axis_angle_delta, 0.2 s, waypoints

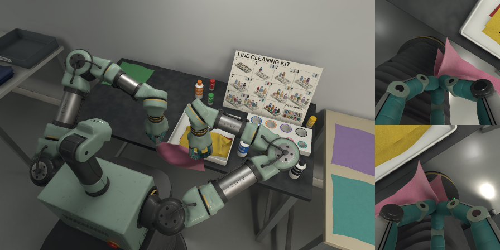R 335 -210 148, 0 -7 -100, -87 -49 4, 0, tips 0 -11 145, 5 4 143, -6 4 143. L 339 -19 147, 0 8 -100, 86 -50 -4, 0, tips 0 10 145, 5 -3 144, -6 -4 143. Base. Camera -173 -342 946, 61 22 -76, 35 -94 0

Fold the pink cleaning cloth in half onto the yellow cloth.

right position: -0.9 -3.1 -0.8; rotation: -0.94 0.34 0.10 0.2; gripper: 0.0; thumb: 0.0 1.1 -0.6; index: -1.1 -0.8 -0.8; middle: 1.0 -0.6 -0.7
left position: -0.9 -3.2 -0.9; rotation: -0.99 0.10 0.07 0.3; thumb: 0.0 -1.0 -0.6; index: -1.3 0.8 -0.9; middle: 1.2 0.7 -0.8
base: 0.0 0.0 0.0
